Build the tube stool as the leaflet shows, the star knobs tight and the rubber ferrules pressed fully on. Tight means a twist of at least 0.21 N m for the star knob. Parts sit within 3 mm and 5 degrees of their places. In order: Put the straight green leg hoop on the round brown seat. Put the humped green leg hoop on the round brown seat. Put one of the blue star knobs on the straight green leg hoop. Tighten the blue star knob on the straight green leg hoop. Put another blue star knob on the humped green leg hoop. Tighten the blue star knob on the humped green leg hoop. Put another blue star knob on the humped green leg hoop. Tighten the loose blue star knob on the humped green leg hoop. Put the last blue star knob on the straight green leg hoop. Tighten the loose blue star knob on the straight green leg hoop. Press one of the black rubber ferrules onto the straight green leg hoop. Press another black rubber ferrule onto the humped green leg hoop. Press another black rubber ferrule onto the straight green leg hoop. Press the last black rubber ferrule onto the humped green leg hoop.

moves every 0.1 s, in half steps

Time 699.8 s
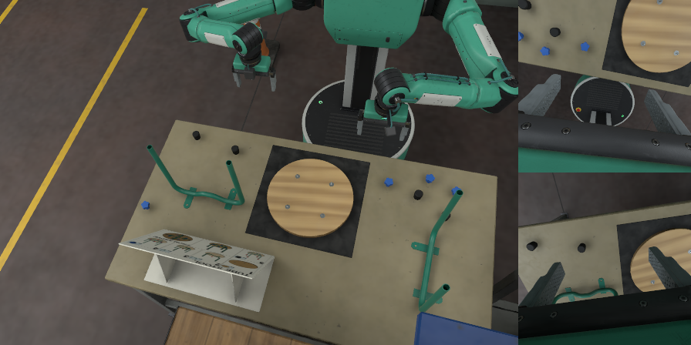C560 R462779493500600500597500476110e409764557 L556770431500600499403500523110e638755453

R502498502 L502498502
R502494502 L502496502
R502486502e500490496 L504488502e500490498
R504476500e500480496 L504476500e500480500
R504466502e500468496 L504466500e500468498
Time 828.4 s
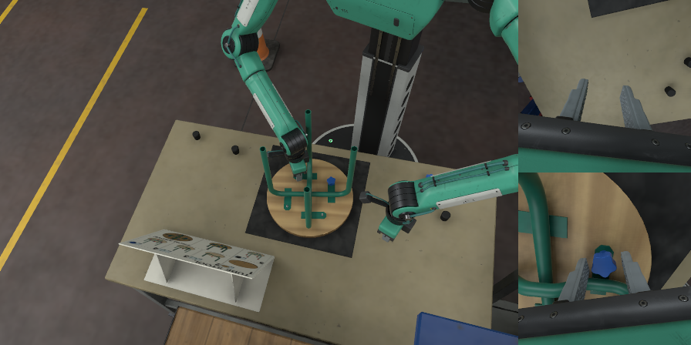C560 R491847444500600500465500594043e452751517 L556791361500600500560500580043e638691368

R498498500495384506500
R500498502498384502500
R502498502502382498500
R502498502504382496500e469462445
R502498502503382494500
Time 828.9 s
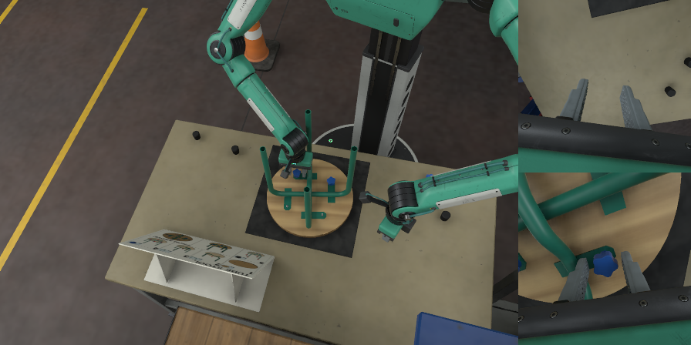C560 R491847444500600501401500513043e443742505 L556791361500600500561500580043e638691368

R500498502502382496500
R500498502500382496500
R500496502498382496500
R500496502498382498500e489462447
R500498502498384498500
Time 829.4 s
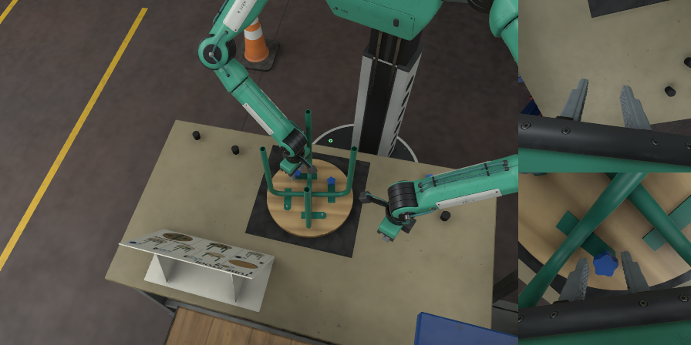C560 R491846444502600502434503425043e438733492 L556791361500600500561500580043e638691368

R500498502498390498500
R498498504498418498500
R500498504498452498476
R500498504500480500500
hold
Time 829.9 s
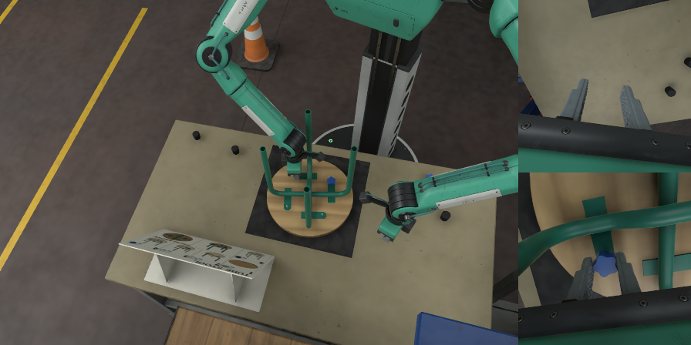C560 R491846444502600502492502400029e438728485 L556791361500600500561500580043e638691368

R500498502500500500500
R500498502500508500500
R502498502502550500500e503512514
R502498502502594502500
R502500502504616502500
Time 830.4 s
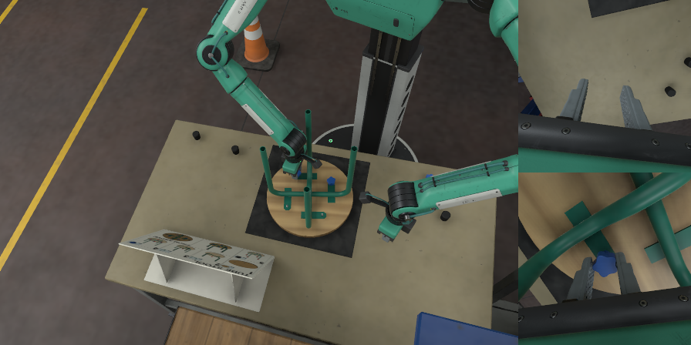C560 R491846444502600501449502414029e438730489 L556791361500600500561500580043e638691368

R502500500504620502500
R502500500504622500500e516536542
R502502500504622500500
R502502500502620502500
R502502500500620502500
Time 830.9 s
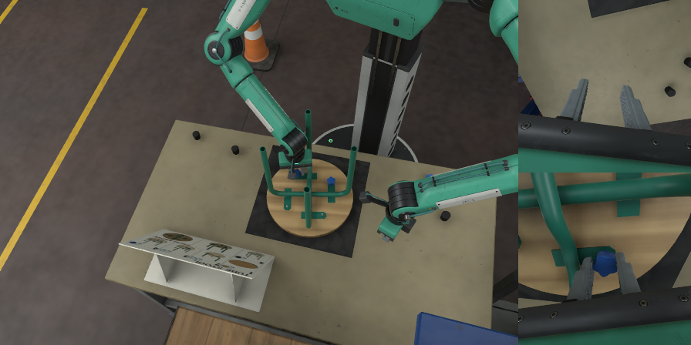C560 R491846444501600500400501508029e441740503 L556791361500600500561500580043e638691368

R502502500498620504500e528536543
R500502500498620504500
R500502500500622502500
R500502502502620500500
R500502502504620498500e539530532
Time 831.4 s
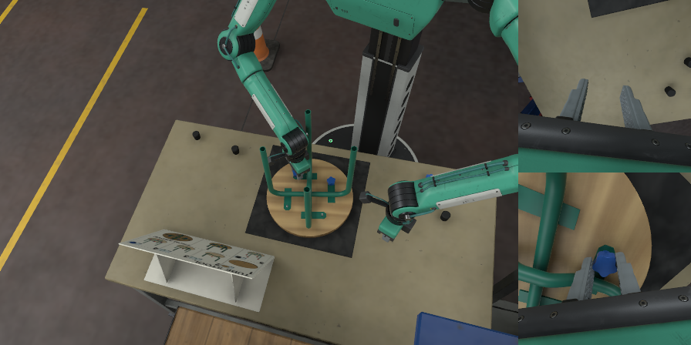C560 R491846444499600499462500593029e450749515 L556791361500600500561500580043e638691368

R500502502506612497500
R500502504506572497500
hold
R502502504502504498500
hold
hold
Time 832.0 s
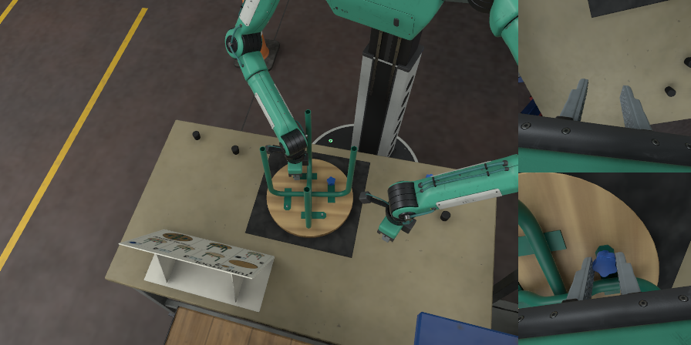C560 R491846443501600501505499600029e455753519 L556791361500600500561500580043e638691368

R502502504502500498514
hold
R500500504502498498500
R500498502
R502498502500492500500
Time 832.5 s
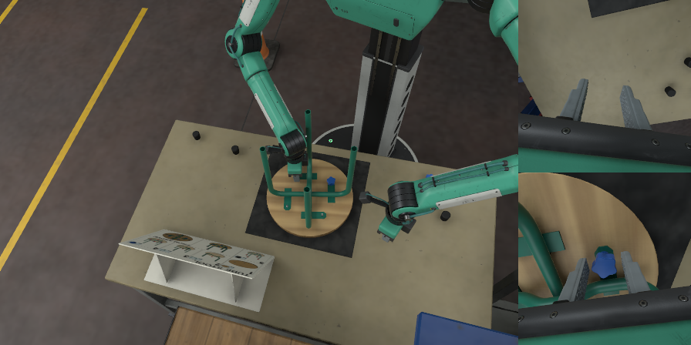C560 R490847444501600502504498600043e455753519 L556791361500600500561500580043e638691368

R502498502498456502500
R500498500496416502500
R500498500496396504500
R500498502496392504500
R500498504498392502500e464468458
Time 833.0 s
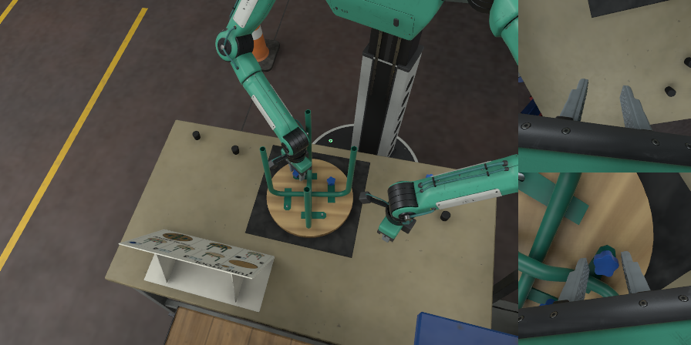C560 R491847444499600499431500572043e449748513 L556791361500600500561500580043e638691368

R500498504500392500500
R500498502502392496500
R502498502505392494500
R500498502502392496500
R500498504500394496500e483466450
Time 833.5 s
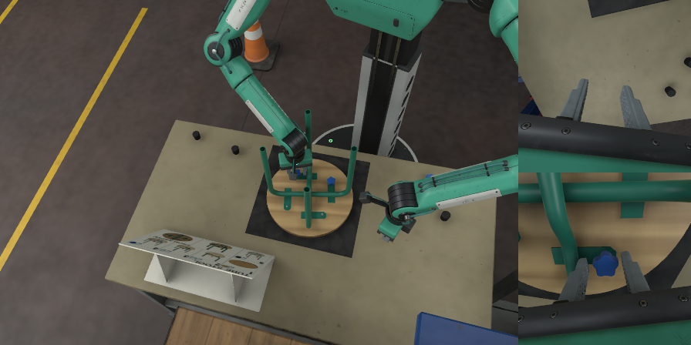C560 R491847444501600501402502481043e441740502 L556791361500600500561500580043e638691368

R500498504500394498500
R500496502498398498500
R500498502498424498500
R500498502500454498476
R500498504500480500500
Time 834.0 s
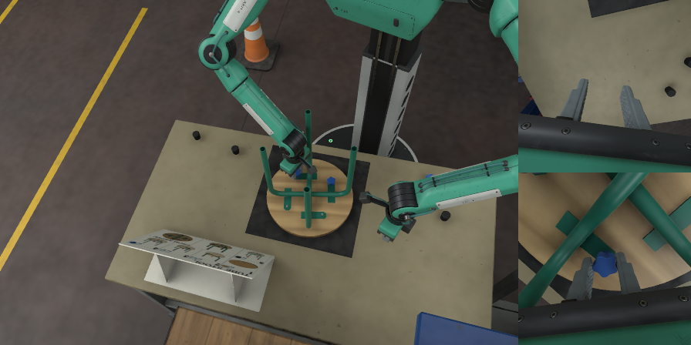C560 R491847444502600502435503424030e439733492 L556791361500600500561500580043e638691368

hold
hold
R502498502500508500500
R502498502500546500500
R502498502502590502500
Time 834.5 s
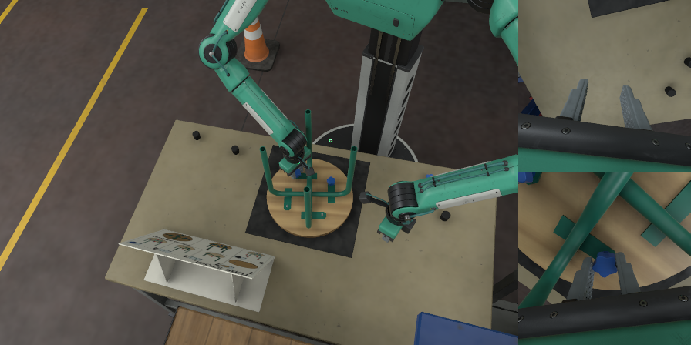C560 R491847444502600502421503439029e439734494 L556791361500600500561500580043e638691368

R502500502502612502500e514532538
R502500502502616502500
R502500500500616504500
R502500500497612506500
R500500502498592504500
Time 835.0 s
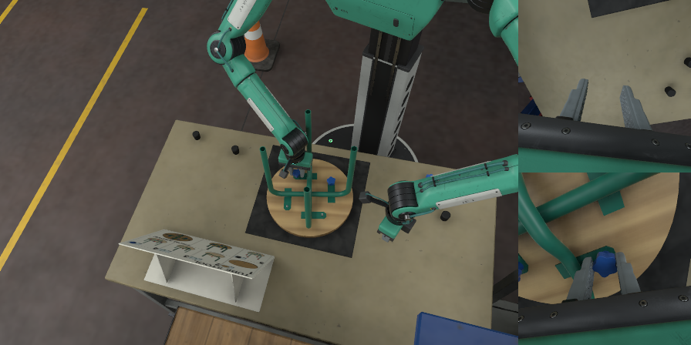C560 R491847444500600500404500527029e443743506 L556791361500600500561500580043e638691368

R500500502498572504500
R500500502498562504500
R500500502498558502500e517514516
R500500502498558500500
R500500502500558498500
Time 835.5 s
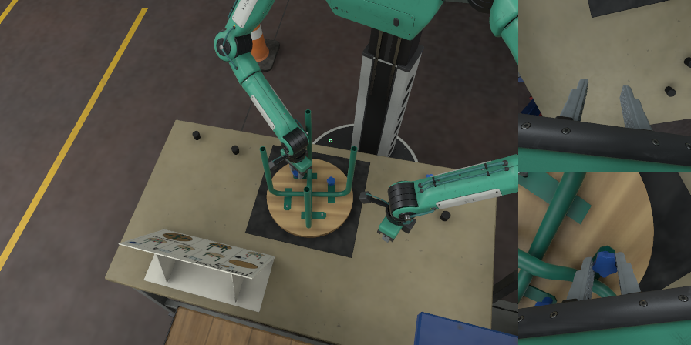C560 R491847444499600499438500579029e448747512 L556791361500600500561500580043e638691368

R500500502502558498500
R500500502502556496500
R500500502502536496500
R500500502502516498500
hold
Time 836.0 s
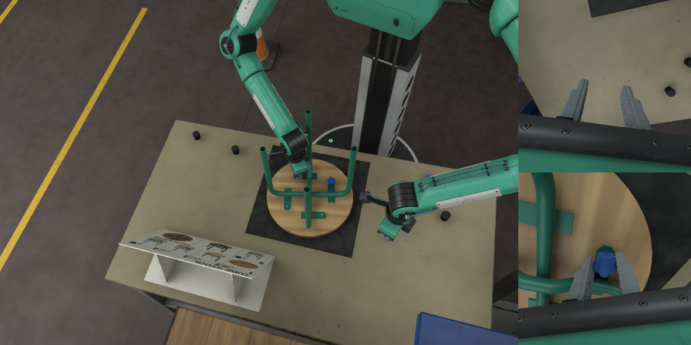C560 R491847444500600500465500594029e451750516 L556791361500600500561500580043e638691368

hold
R500500504500502500514
hold
R500500502
hold
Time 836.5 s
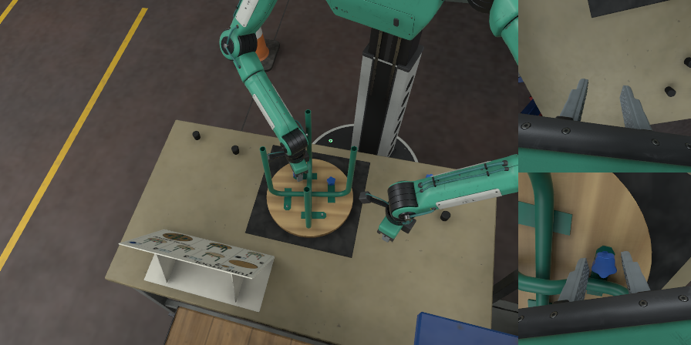C560 R491847444500600500465500594043e451750516 L556791361500600500561500580043e638691368

hold
hold
R500480502 L515510515
R500462504 L531524531500498500500
R493458513 L552540547500496500500
R481464526 L565550555500492500500
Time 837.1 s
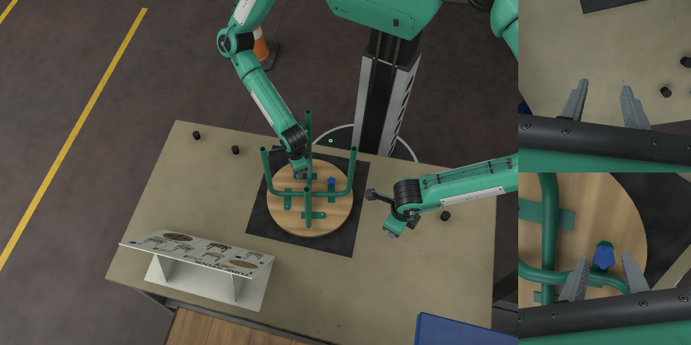C560 R490841445500600500465500594043e448749518 L562796367500600500559500580043e642693370

R456470538500496500500 L576558562500486500500
R432476542500492500500e446462537 L580560566500480500500
R406482539500484500500e438452534 L580560566500472500500
R390486533500474498500 L578558564500466500500
R387488523500460498500 L576556562500462500500
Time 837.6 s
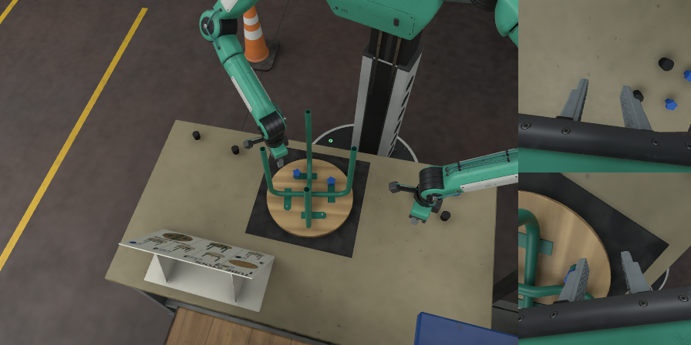C560 R471835454500600500455500589043e435738528 L583813383500600500541500591043e655699378

R391486507500452500500 L574554562500458498500e535520530
R399484488500452502500 L576552562500454498500e533518529
R406484471500456500500 L574550562500452500500e535520534
R414482453500466500500 L576550562500450500500e537520536
R425480442500478500500 L574546564500450500500e534520538
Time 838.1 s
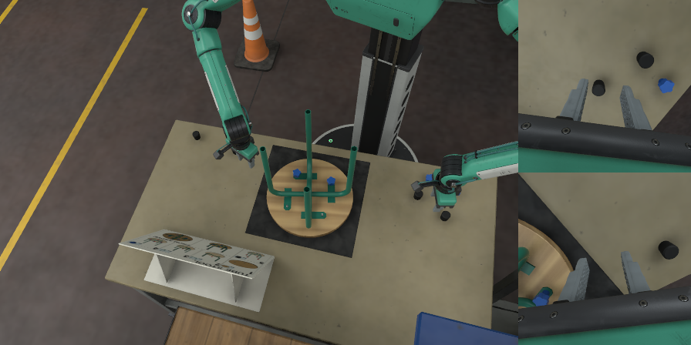C560 R444831449500600500424500565043e425728525 L603827399500600500500500600043e665704387

R443484448500496500500 L574542568500448500500e533518537
R459490466500510500500 L574538568500450498500
R481496484500510500500 L570530561500456498500
R494498495 L565520553498464500500
L559514538498474500500
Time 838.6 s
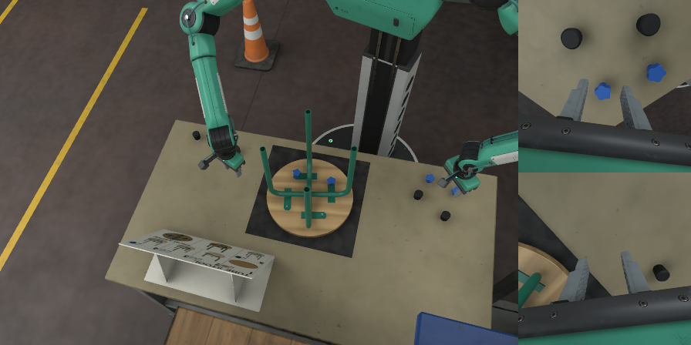C560 R435829441501600500425500566043e425727519 L620837414500600500462500593043e674707397

L546508527500484500500
L525504512500492500500
L508500505
L502498502
hold
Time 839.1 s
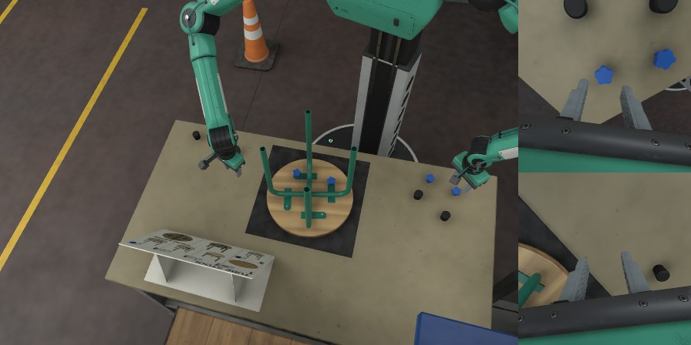C560 R435829441500600500425500566043e425727519 L628838418500600500452500588043e677707399

L502502502
L504520502500502500500
L508538505
L506544505500502500500
L502538502
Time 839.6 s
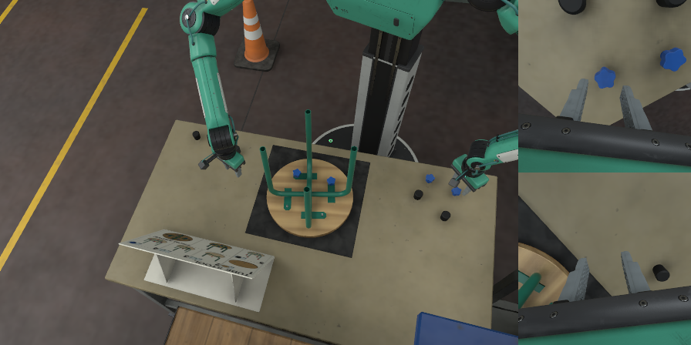C560 R435829441500600500425500566043e425727519 L629844419500600500453500588043e675711400

L500530502
L500524502
L500518502
L500512500
L500504502
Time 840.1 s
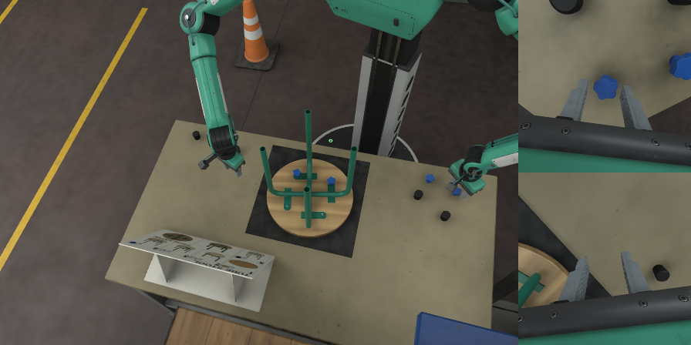C560 R435829441500600500425500566043e425727519 L629852419500600500454500589043e673716401

L500500502
hold
L500498502500500500476
hold
hold
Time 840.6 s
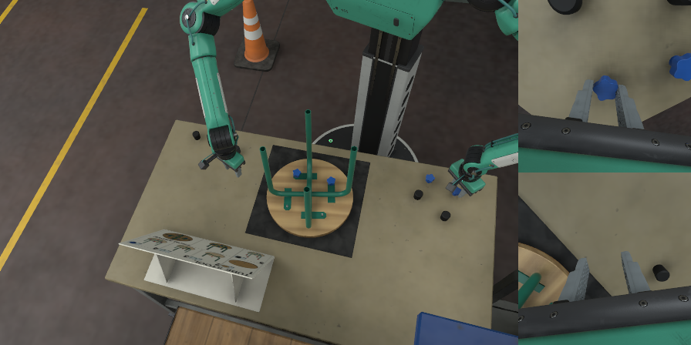C560 R435829441500600500425500566043e425727519 L629852419500600500454500589029e672716401

hold
hold
L502492500
L500484500
L500476502
L500474502
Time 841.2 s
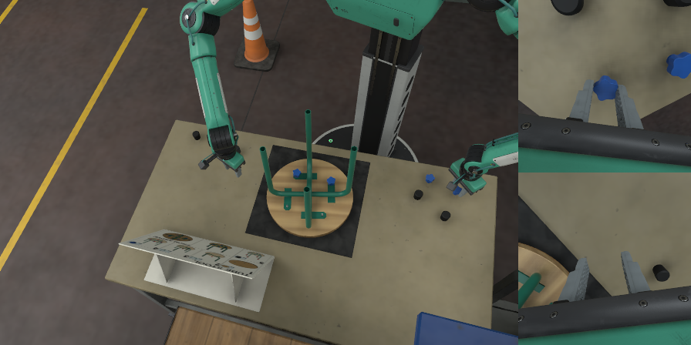C560 R435829441500600500425500566043e425727519 L629850419500600500454500589029e674714401

L502482502
L500492502
hold
hold
L480490496500506500500e487498485
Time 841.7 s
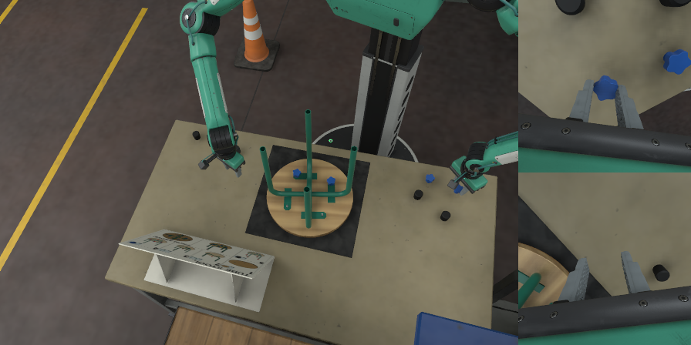C560 R435829441500600500425500566043e425727519 L629847419500600500454500589029e675712401

L457482488500512500500
L432480473500518500500
L417482462500522500500
L406484451500526500500
L403488446500528500500
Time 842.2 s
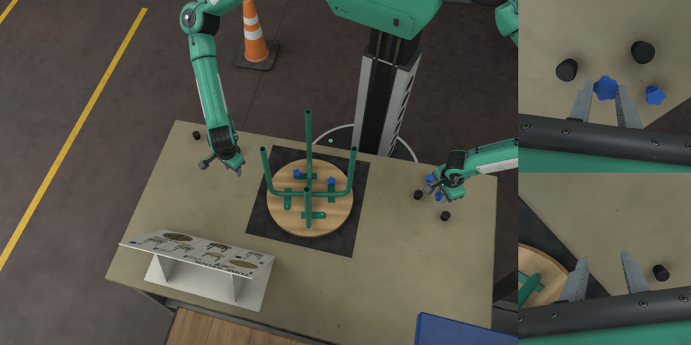C560 R435829441500600500425500566043e425727519 L609842408500600500472500596029e666714393

L397490442500530500500e428512455
L395488439500532500500e420510454
L393488439500532500500e418508456
L391486445500530500500e415510462
L386482453500528500500e413508465
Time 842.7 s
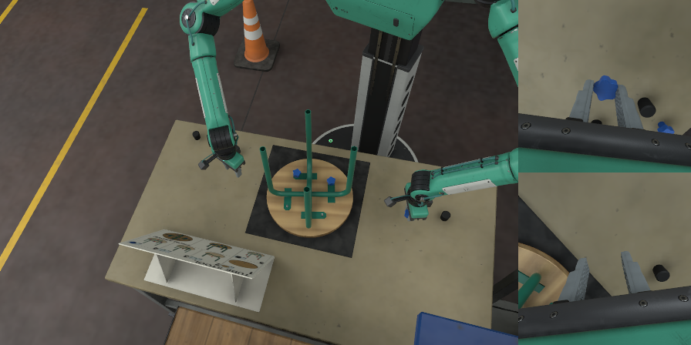C560 R435829441500600500425500566043e425727519 L580839393500600501500499600029e646717382

L383478460500528502500e411506469
L380474474498524502500e408506473
L378472490498516500500
L375476508
L375484522500494500500
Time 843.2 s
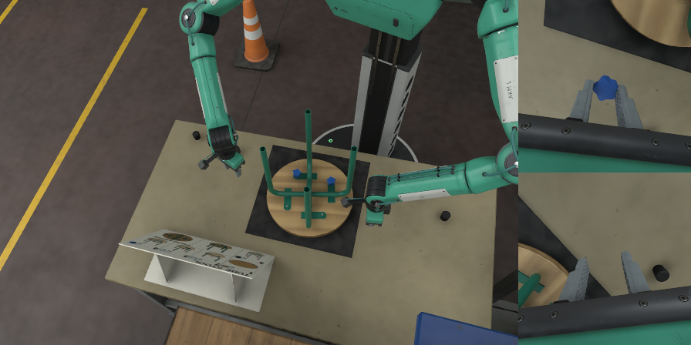C560 R435829441500600500425500566043e424727519 L551833388500600500515500599029e622719376

L378492536500484502500e400532512
L383498545500480502500e400532520
L391504546498478500500
L403510543500478500500
L424514535500482500500
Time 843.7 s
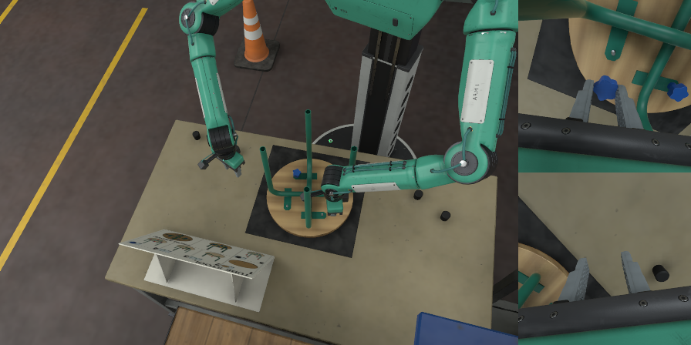C560 R435829441501600500425500566043e424726519 L518834400500600501496499600029e597728383

L447514525500488500500
L475510514500494502500
L493504505
hold
hold
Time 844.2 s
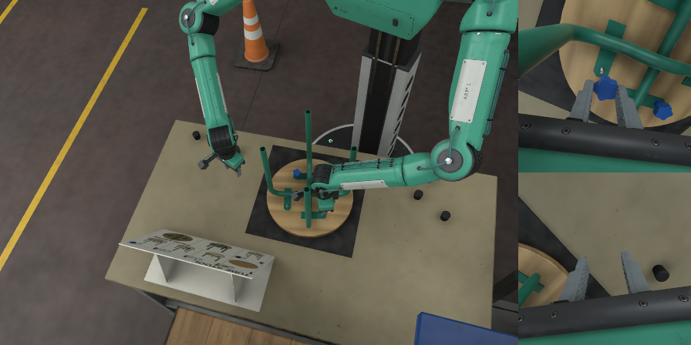C560 R435829441500600500425500566043e424726519 L513836402500600500492500600029e590732387

hold
hold
L500506496500508500500
L501514492500514500500
L501518492500516500500
L501516494498514500500
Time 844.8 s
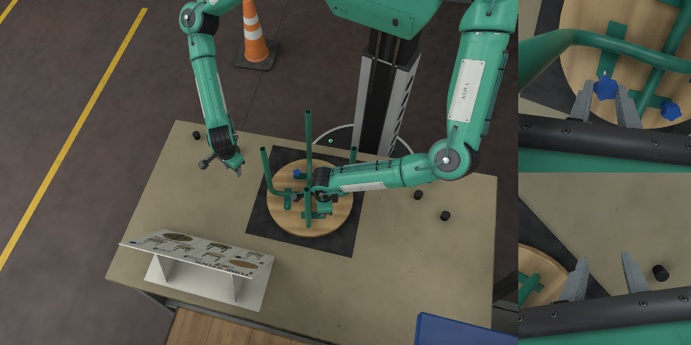C560 R435829441501600500425500566043e424726519 L512839401500600501500499600029e589732387

L500512498498510500500
L500510500500502500500
L502510500500492500500
L502510500500484502500
L504510502500478502500e497506506
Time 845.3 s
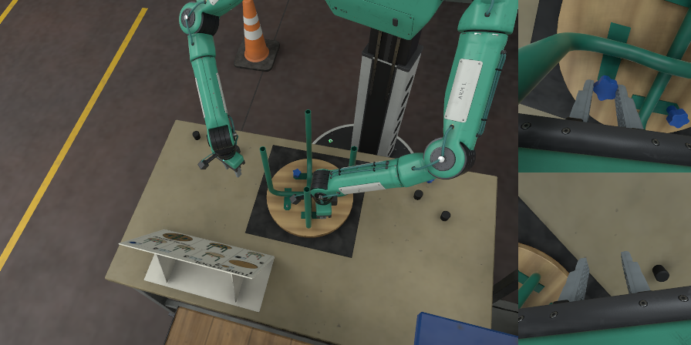C560 R435829441501600500425500566043e424726519 L512842400501600500500500600029e588734389

L504510500500474500500
L502512498500476500500
L502508500498480500500
hold
L502502498500496500500
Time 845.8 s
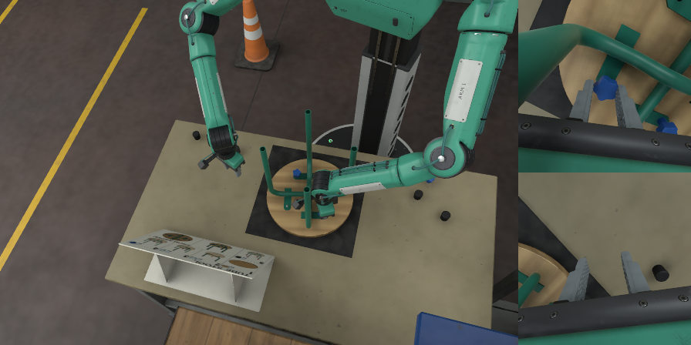C560 R435829441500600500425500566043e425727519 L512844401500600500481500598029e588735391

hold
hold
L500502498498546502500
L500502498496596504500
L500502500496618504500e474472483
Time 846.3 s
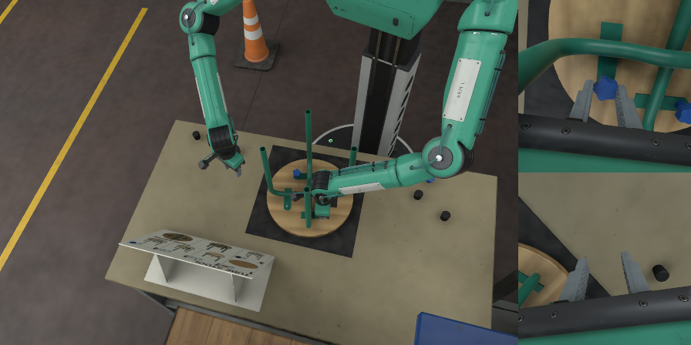C560 R435829441500600500425500566043e425727519 L512844400500600500513500599029e586733389

L500502500496620504500
L500502502496620504500
L502502502496620502500e469474489
L502502502496622502500
L504502504496622502500
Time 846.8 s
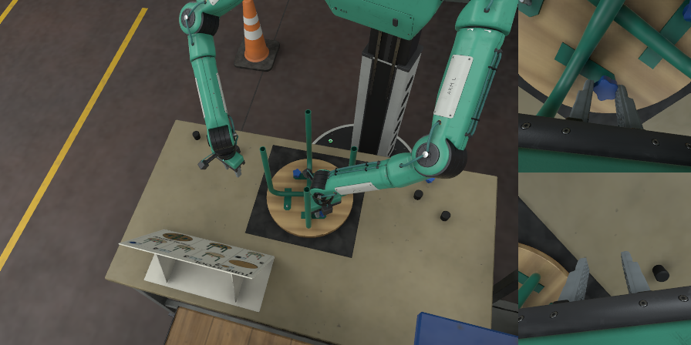C560 R435829441501600500425500566043e424727519 L511844400499600499594501534029e579726385

L504502504496620502500e470476495
L506502505498612502500
L506502505498572502500
L508502505500528502500
L508502503500506500500
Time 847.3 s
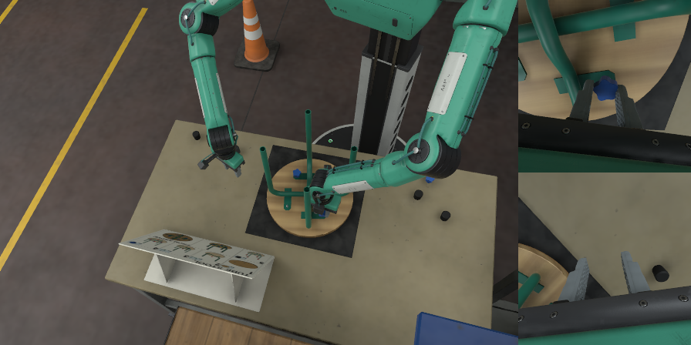C560 R435829441501600500425500566043e424727519 L511844400498600498592501460029e574721384

hold
hold
L508502503500500500514
hold
hold
hold
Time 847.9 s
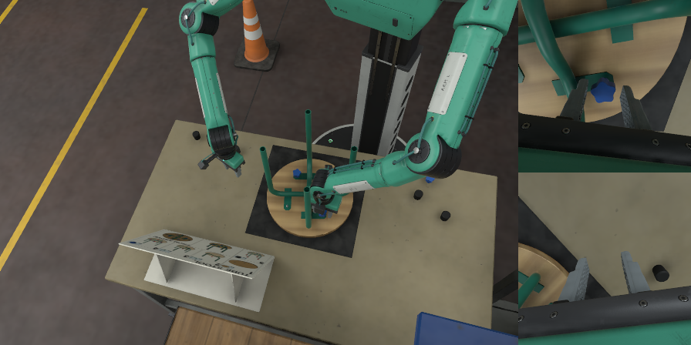C560 R435829441501600500425500566043e424727519 L512844400499600498592500460043e574722384

L502498502500492500500
L500500502502452500500
L500502500502410502500e515520508
L504502498500388502500
L504500500500384500500
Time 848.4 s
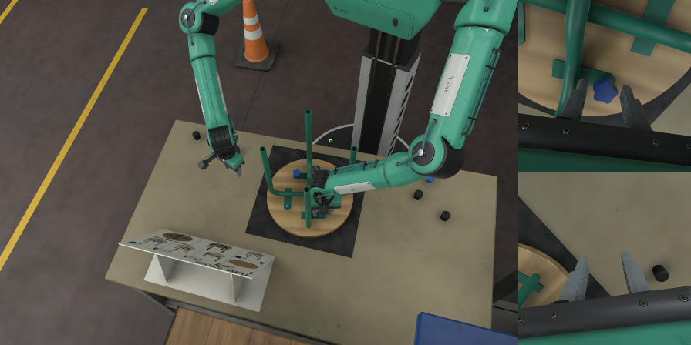C560 R435829441501600500425500566043e424727519 L511845400498600498599502514043e578725385

L504498500502384500500e525526511
L502498500502384502500
L502498500502384500500
L502498502502382498500e519524516
L502498500502384496500
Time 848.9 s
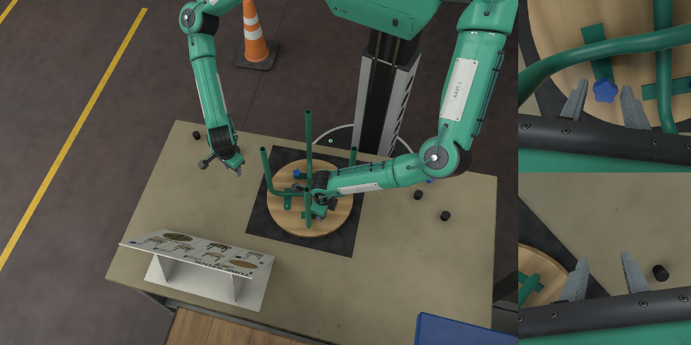C560 R435829441501600500425500566043e424727519 L512845400499600499535501594043e585732389

L502498500504384496500
L502498502502384496500e514524521
L502498500500384496500
L500498502498384500500
L502498500496384502500e522526520
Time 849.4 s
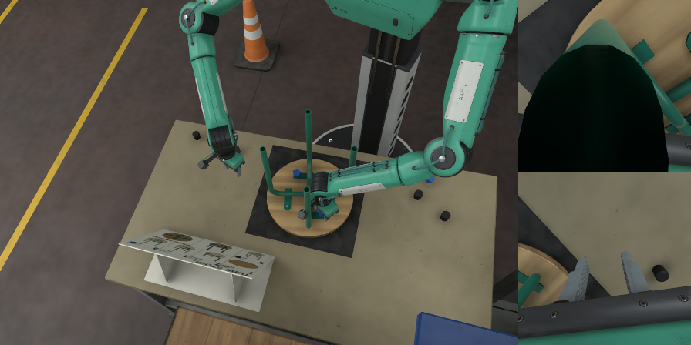C560 R435829441501600500425500566043e425726519 L512845400501600501443500582043e590739394

L502498500496384504500
L500498500496382504500e520526526
L502498500498382504500
L500498500500384502500
L502500498502384502500e511526533
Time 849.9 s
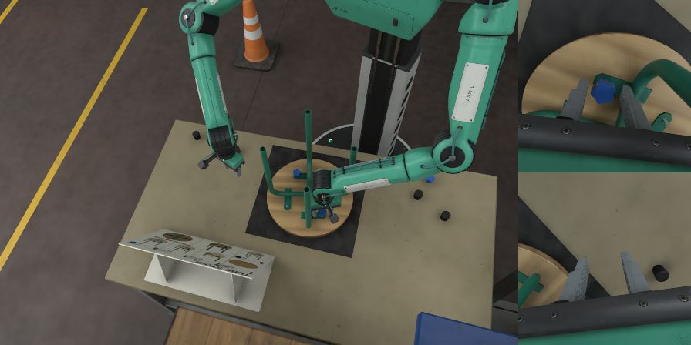C560 R435829441500600500425500566043e424727519 L512845401499600498402498478043e596746402

L500498498502390502500
L500496498500420502500
L502498502500452500476
L502498502500480500500
hold
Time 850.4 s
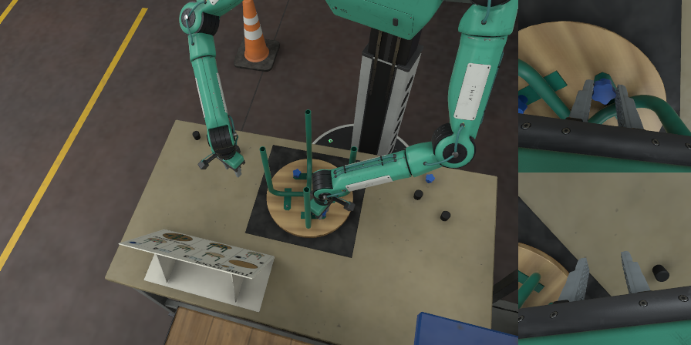C560 R435829441500600500425500566043e425727519 L512845401499600498434498425029e598751407

hold
L500498498498508502500
L500500500498548502500e490486479
L500500500498594500500
L500500502498616500500
